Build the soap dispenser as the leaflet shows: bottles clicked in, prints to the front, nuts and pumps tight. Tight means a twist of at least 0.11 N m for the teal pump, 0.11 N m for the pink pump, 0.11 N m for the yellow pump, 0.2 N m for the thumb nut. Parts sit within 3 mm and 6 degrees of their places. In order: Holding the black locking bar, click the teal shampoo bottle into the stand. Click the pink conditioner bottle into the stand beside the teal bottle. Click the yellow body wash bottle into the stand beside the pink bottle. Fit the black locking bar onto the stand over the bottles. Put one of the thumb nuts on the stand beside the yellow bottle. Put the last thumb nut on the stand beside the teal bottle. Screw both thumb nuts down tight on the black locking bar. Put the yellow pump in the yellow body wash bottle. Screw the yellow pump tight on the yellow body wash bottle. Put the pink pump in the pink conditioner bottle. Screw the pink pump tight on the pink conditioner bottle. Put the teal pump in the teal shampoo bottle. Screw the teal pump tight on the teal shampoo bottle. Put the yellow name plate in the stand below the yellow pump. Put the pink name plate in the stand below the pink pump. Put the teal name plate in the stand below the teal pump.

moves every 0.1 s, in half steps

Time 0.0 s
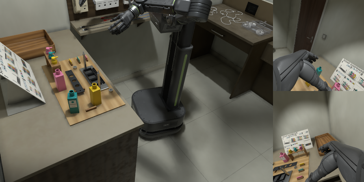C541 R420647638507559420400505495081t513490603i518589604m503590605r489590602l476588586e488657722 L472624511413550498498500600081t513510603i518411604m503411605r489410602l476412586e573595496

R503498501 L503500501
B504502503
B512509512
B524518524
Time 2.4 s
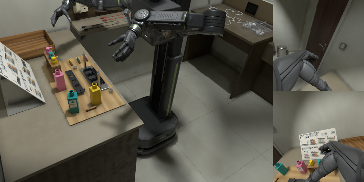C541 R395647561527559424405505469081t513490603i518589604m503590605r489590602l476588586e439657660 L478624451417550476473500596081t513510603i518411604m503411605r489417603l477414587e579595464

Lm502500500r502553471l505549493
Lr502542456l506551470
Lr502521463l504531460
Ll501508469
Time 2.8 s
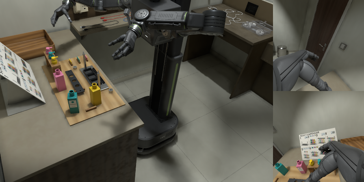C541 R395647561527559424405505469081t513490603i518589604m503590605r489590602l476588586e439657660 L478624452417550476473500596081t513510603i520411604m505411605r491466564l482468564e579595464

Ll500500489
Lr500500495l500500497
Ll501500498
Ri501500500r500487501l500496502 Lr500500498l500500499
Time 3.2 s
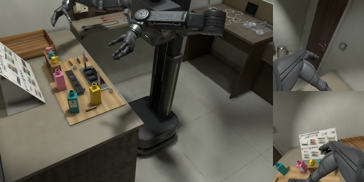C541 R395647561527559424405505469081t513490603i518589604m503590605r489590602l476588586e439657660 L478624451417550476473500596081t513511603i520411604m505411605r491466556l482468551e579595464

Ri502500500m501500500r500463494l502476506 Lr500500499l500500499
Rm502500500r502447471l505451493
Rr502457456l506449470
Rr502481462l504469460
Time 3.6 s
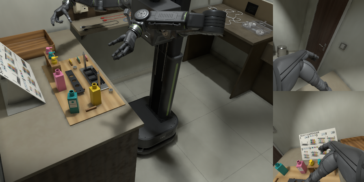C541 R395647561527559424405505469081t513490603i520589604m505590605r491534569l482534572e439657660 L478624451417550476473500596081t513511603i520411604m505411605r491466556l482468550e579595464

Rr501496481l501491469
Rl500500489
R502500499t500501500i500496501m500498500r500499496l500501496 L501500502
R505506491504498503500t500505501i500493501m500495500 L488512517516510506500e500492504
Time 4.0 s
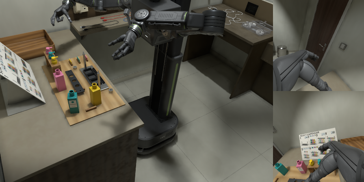C541 R395647561527559424405505469081t513490603i520588605m505589605r492533559l482532552e439657660 L478624451417550476473500596081t513511603i520411604m505411605r491466556l482468550e579595464

R510516480510498502500 L471528538536522512500e501506497
R517536461518496505500t500506501m500495500 L463536557557528518500
R523554445524494509500t500506501i500499500m500498500 L465536567568528519500
R528572427533492513500t500519501i500492501m500492500r500501498l501500499 L470528572576524522500
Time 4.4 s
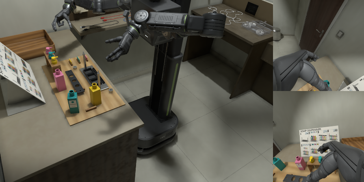C541 R397655554527568432406505467073t513497605i520582605m505584605r491533556l482533550e437659655 L472630462411545505489467594081t513511603i520411604m505411605r491466556l482468550e579598462

R534584418536490516500t500501500i500499500m500499500r500501500l501500500 L474520576582522524500
R536592412539490517500i500501500m500499500e468516418 L477506577590518526500
R537594410539488517500r500500501e465496421 L477492579596516530500
R536596412537488518500e467490416 L479472574603512531500
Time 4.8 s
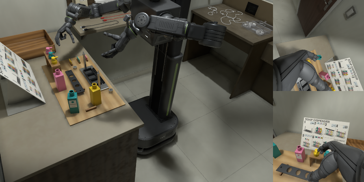C541 R403671539524584451408504462071t513498605i520581606m505581605r492534556l482533550e431662641 L467631476407520532506423564081t513511603i520411604m505411605r491466556l482468550e580606459

R536598412538488520500e467482411 L483458568608508533500
R535600415536488521500e472482403 L485440553614504535500
R535600415537488522500e476480396 L488426541616498536500
R532600423537490522500e486490394 L492416517621494536500
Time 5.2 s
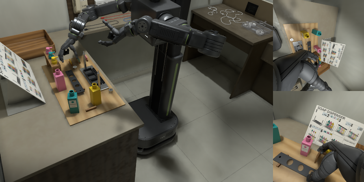C541 R408690525516595473410503456071t513497605i520581606m505581605r492534556l482533550e426659625 L464619485408478532524403503081t513511603i520411604m505411605r491466556l482468550e582615456

R529598431534490521500e493490395 L495410498625490536500
R524588447529490520500e500496411 L500410471627488535500
R518576463524490518500e506504433 L503412450628484533500
R511556481517494512500e507510455 L507430439615484528500
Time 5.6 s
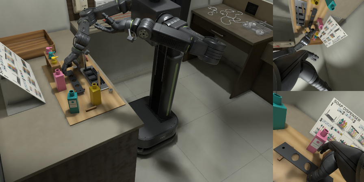C541 R412705516506599491413501451071t513497605i520581606m505581605r492534556l482533550e425658609 L463603478414449495543432440081t513511603i520411604m505411605r491466556l482468550e583622456

R506534493510496507500 L508450441596486521500
R502518499504498505500e502502490 L509466445581486517500e511498506
R501512502e504504494 L511472444577486514500e514476511
R501506502501500502500 L515482424592482517500e518468514
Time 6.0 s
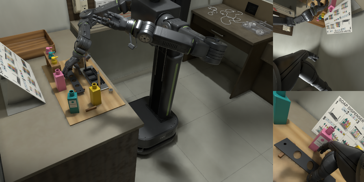C541 R412709515503600494413500450071t513497605i520581606m505581605r492534556l482533550e426659606 L465597466421452462554474420081t513511603i520411604m505411605r491466556l482468550e585623456

L520494400611478516500e516470515
R501500502 L523518383626476514500e518470516
L523540379631474511500
L525566389631474507500
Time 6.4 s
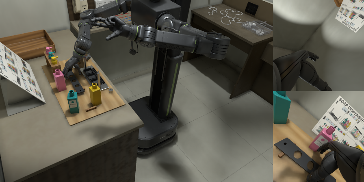C541 R412709515503600495413500451071t513497605i520581606m505581605r492534556l482533550e426660606 L468602445431489429564536432081t513511603i520411604m505411605r491466556l482468550e588618459

L526586404630476503500
L524602425628478500500
L523614445624480495500e501460513
L520620468622484491500e500452513
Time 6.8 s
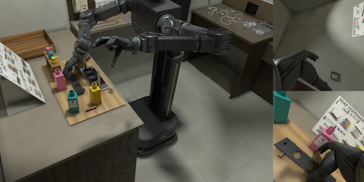C541 R412709515503600495413500451071t513497605i520581606m505581605r492534556l482533550e426660606 L472622432440544434570570483081t513511603i520411604m505411605r491466556l482468550e590614461

L522622490617488490500e493448514
L521616512611492488500e487444515
L520608528606494486500e481436516
L519596544601498484500e471426518
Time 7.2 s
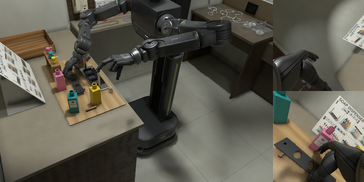C541 R412709515503600495413500451071t513497605i520581606m505581605r492534556l482533550e426660606 L475643434447581474575559531081t513511603i520411604m505411605r491466556l482468550e589605463

L517584556595502482500
L517570565589504483500
L519556568581506484500
L519544568573508486500
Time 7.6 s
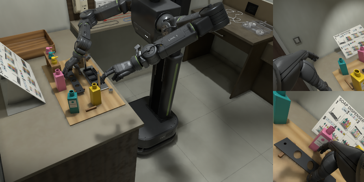C541 R412709515503600495413500451071t513497605i520581606m505581605r492534556l482533550e426660606 L479656447456587521580528553081t513511603i520411604m505411605r491466556l482468550e581590468

L519534568567510486500
L517524565560512487500e424446518
L517516556552512489500e444470508
L513508538534510493500
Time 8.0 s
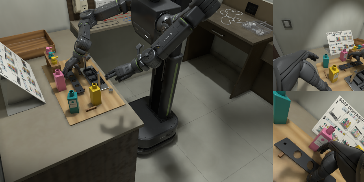C541 R412709515503600495413500451071t513497605i520581606m505581605r492534556l482533550e426660606 L481660457464579550584505553081t513511603i520411604m505411605r491466556l482468550e569580471

L509504520
hold
hold
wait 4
R503498505 L501496506
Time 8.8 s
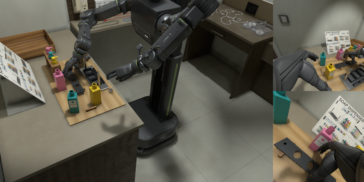C541 R412709515503600495413500451071t513497605i520581606m505581605r492534556l482533550e426660606 L482661459466575556586500551081t513511603i520411604m505411605r491466556l482468550e568580471

hold
hold
hold
hold
hold
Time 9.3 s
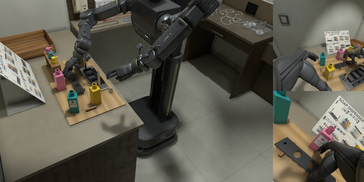C541 R412709516503600495413500451071t513497605i520581606m505581605r492534556l482533550e426660606 L482660460466575556586500551081t513511603i520411604m505411605r491466556l482468550e568580471

L497498499499498503500
L485498496493496508500
L469498486487492515500e520538471
L454496477480488518500e530560460
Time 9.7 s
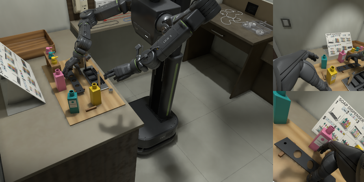C541 R412709516503600495413500451071t513497605i520581606m505581605r492534556l482533550e426660606 L479660458460576552584507554081t513511603i520411604m505411605r491466556l482468550e570583469

L448496469476482520500e539584451
L449494466473478517500
L459496469476478511500e554636446
L476500476483480501500e554656450
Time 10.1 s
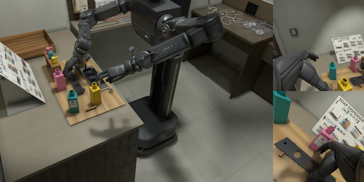C541 R412709516503600495413500451071t513497605i520581606m505581605r492534556l482533550e426660606 L470660452449578537577522560081t513511603i520411604m505411605r491466556l482468550e577599461

L494508492490490489500e548672460
L513510509499502483500e539678475
L531510528504518480500e529674491
L542506542508530483500e518658505
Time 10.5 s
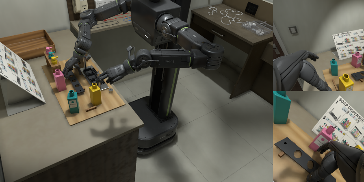C541 R412709516503600495413500451071t513497605i520581606m505581605r492534556l482533550e426660606 L472662452457583535579516559081t513511603i520411604m505411605r491466556l482468550e584628456

L550504550509538487500e509636514
L550502550507540492500e507610519
L542500542505536496500e499580516
L530498530504526498500e497552512
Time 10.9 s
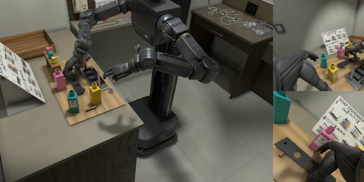C541 R412709516503600495413500451071t513497605i520581606m505581605r492534556l482533550e426660606 L480662460469583547590510541081t513511603i520411604m505411605r491466556l482468550e586650458

L517498518502516499500
hold
hold
hold
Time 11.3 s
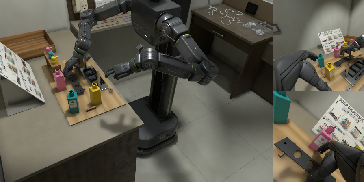C541 R412709516503600495413500451071t513497605i520581606m505581605r492534556l482533550e426659606 L481662461472582549592510537081t513511603i520411604m505411605r491466556l482468550e585654459

R501512502t500501500i500499500m500498500
R501524502t500505500i500496500m500495500
R501536502
R499538503t500504500i500496500m500495500
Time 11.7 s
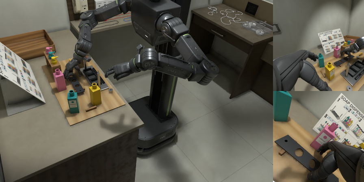C541 R412713516504600495413500450064t513501605i520578606m505578605r492534556l482533550e427661606 L481662461472583549592510537081t513511603i520411604m505411605r491466556l482468550e585654459

R499538503t500504500i500496500m500495500
R502532504t500504500m500495500
R502520504501498502500t500504500i500496500m500495500
R502510504t500504500i500496500m500495500
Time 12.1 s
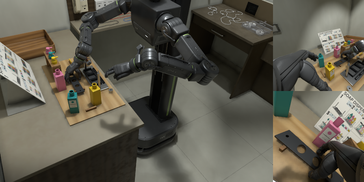C541 R412719516503600495413500450054t513506605i520573606m505571605r492534556l482533550e428664606 L481662461472583549592510537081t513511603i520411604m505411605r491466556l482468550e585654459

Rt500504500m500495500
R501500502t500504500i500496500m500495500
Rt500504500i500496500m500495500
Rt500504500i500496500m500495500
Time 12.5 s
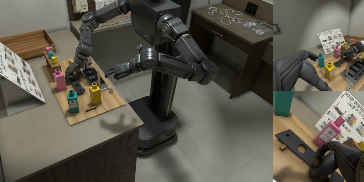C541 R412719516503600495414500450044t513510605i519569606m505566605r492534556l482533550e428664606 L481662461472583549592510537081t513511603i520411604m505411605r491466556l482468550e585654459

Rt500504500i500496500m500495500
Rt500504500i500495500m500495500
Rt500499500i500495500m500500499
Ri500494500m500501500
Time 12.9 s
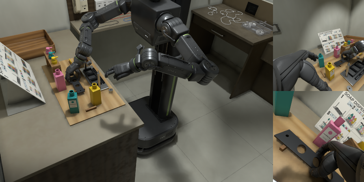C541 R412719516503600495414500450040t513511605i519564606m505564605r492534556l482533550e428664606 L481662461472583549592510537081t513511603i520411604m505411605r491466556l482468550e585654459

Ri500494500
Rt500506499i500498499m500497499
Rt501516498i500495499m500492498r500500498l500500498
Rt502525495i499492498m500489497
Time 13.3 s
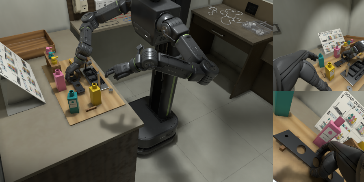C541 R412719516503600495414500450038t513512604i520562605m505562605r492534555l482533549e428664606 L481662461472583549592510537081t513511603i520411604m505411605r491466556l482468550e585654459

R501490502t502524495i499489498m500489497r500500497
R501472502t502524495i499487497m500488497l501500498
R501460502r500500498
R500456504r500500498l501500498
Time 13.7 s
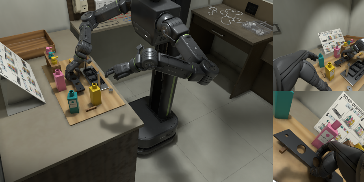C541 R412715516503600495414500450037t513513604i520562605m506562605r492534552l483533547e428663606 L481662461472583549592510537081t513511603i520411604m505411605r491466556l482468550e585654459

R500466504r500500498l500500498
R501478502
R501492502r500500498l500500498
hold
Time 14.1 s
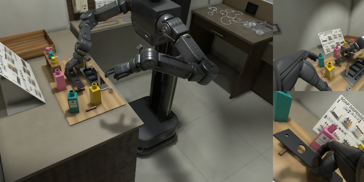C541 R412711516503600495414500450037t513513604i520562605m506562605r492534550l482533545e427661606 L481662461472583549592510537081t513511603i520411604m505411605r491466556l482468550e585654459

hold
R499488516496500497500r500501498l500501499e493490519 L486500502497504499500t500495501i500508501m500506500
R496478533494498496500e489486538 L472500502495510498500t500489501i500514501m500511500
R491470551490496493500e488482563 L459504497491514495500t500489501i500514501m500512500e457460469
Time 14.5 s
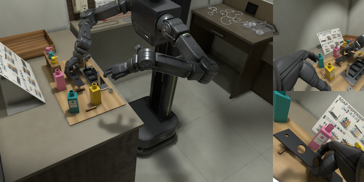C541 R412709519504600493414500449037t513513605i520562605m506562605r492534548l482534544e426660609 L478662461474584549594510533071t513504604i520421606m505418605r491466556l482468550e584650457

R489466565488496493500e491482579 L451508494489516494500t500488500i500504500m500512500e433508474
R486462577485496492500 L438514496486520493500t500495500i500504500m500505500
R482454594484494490500r500501499l500501499 L417522497481528493500t500495500m500504500
R478448610481492487500 L395528496478534490500t500490500i500506500m500504500r500500499l501499499e346554486
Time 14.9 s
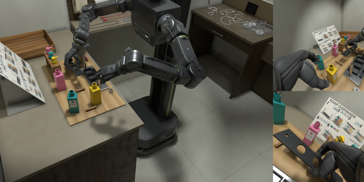C541 R410704530509599486415500447037t513513605i520562605m506562605r492535548l482534544e425657625 L469665460482587545597508523057t513496604i520426605m505426605r491466556l482468550e569655454

R475444622480490485500 L379532497473538490500t500499500i501500500m500501500r501500500l501500500e342520488
R475444626477490484500 L376534499472540491500t499500500i501500500m500501500r501500500e350486491
R476442628477490484500 L379536497469540495500t500503500i500499500r500500501e361466496
R478442627477492484500 L385534494470538497500e368462506
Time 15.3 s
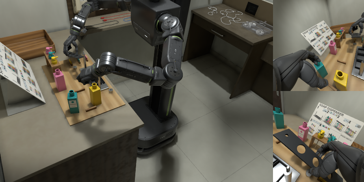C541 R406694550518595474418500442037t513512605i520562605m506562605r492535547l482535543e431649650 L449672459497594534600504498053t512493605i520427606m505428605r492466556l483468550e543655452

R477442626479492483500 L393534493472534498500r499500500e375464517
R476444624479492483500 L402532493475530498500e386468525
R475444622479490483500 L418528494478526501500e403476528
R477448617481492483500 L436522495481520502500
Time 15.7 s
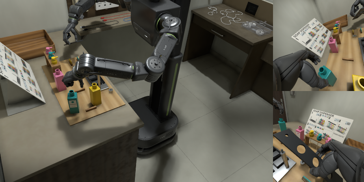C541 R402684574530588463422500438037t513512605i520562605m506562605r492535547l482535543e442640669 L430678457504598518597500476053t513494605i520428606m505428605r491467556l482468550e523649456

R480454602482492486500 L457518498488514503500
R484464583486494489500 L474514497492508502500
R488476559489494492500 L488508499
R494486538493496494500t503524494m499488496r499501500
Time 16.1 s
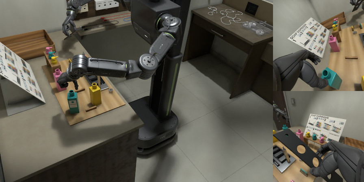C541 R399678587537582457424500435037t513512605i520562605m506562605r492535547l482535543e450635676 L425680456505599513596499471053t513494605i520428606m505428605r491467556l482468550e516648459

hold
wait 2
R503498501
hold
hold
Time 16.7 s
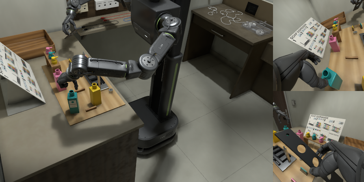C541 R399678589538582456425500434037t514513604i520562605m505562605r491536547l482535543e451634677 L424680456504599513596500471053t513494605i520428606m505428605r491467556l482468550e516649459

hold
L504500498
R504498498
L505500497
L504498498
hold
